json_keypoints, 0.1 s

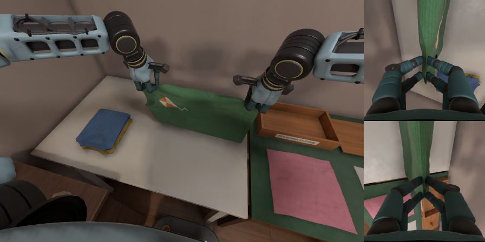R 522 -123 250, 39 -1 -92, 92 -2 39, 0, tips 19 -8 131, 19 8 132, -19 9 132, -19 -8 131. L 530 238 250, 39 -1 -92, -92 2 -39, 0, tips 18 9 128, 19 -7 128, -19 -9 129, -19 8 128. Base. Head 14 52. Camera 127 19 593, 60 15 -78, 25 -97 0
{"right": {"points": [475.4, -122.3, 360.4, 512.9, -123.1, 245.9, 531.3, -123.6, 253.7], "thumb": [18.8, -7.9, 131.3], "index": [18.6, 7.8, 131.9], "middle": [-18.6, 8.8, 131.7], "ring": [-18.6, -7.9, 131.5]}, "left": {"points": [483.7, 239.1, 360.1, 520.9, 237.9, 245.6, 539.4, 237.6, 253.4], "thumb": [18.2, 8.8, 127.9], "index": [18.6, -7.5, 127.9], "middle": [-18.6, -8.8, 128.6], "ring": [-18.6, 7.9, 128.0]}, "base": [0.0, 0.0, 0.000], "head": [0.249, 0.899]}

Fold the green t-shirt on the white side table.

{"right": {"points": [459.1, -122.0, 341.5, 492.3, -122.9, 225.8, 511.0, -123.3, 232.9], "thumb": [18.7, 20.3, 113.7], "index": [18.6, -30.9, 102.1], "middle": [-18.6, -30.7, 101.7], "ring": [-18.6, 31.1, 101.6]}, "left": {"points": [467.5, 239.9, 340.8, 501.0, 238.7, 225.2, 519.7, 238.4, 232.3], "thumb": [18.3, -10.6, 116.9], "index": [18.6, 21.8, 107.6], "middle": [-18.6, 22.4, 107.3], "ring": [-18.6, -21.4, 108.0]}, "base": [-0.1, 0.0, 0.000]}
